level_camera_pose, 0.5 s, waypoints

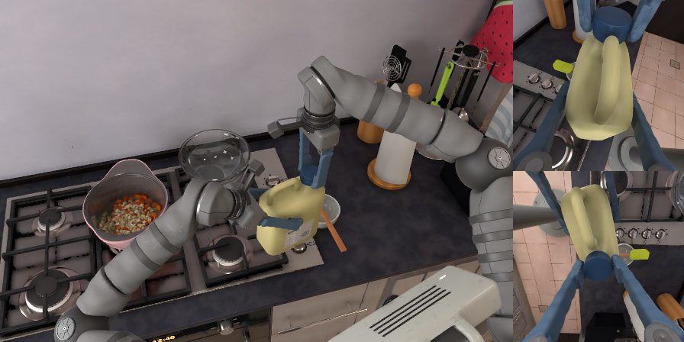R 129 783 719, 1 100 -1, -44 1 90, 43. L 66 867 682, 67 62 42, 52 2 -86, 86. Camera 1122, 0 73 68, 100 0 0
R532696430501600499456501590043 L516717420567562542552502414086

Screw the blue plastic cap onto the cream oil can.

R532696429501600500528500596060 L516717420567562541552501414081
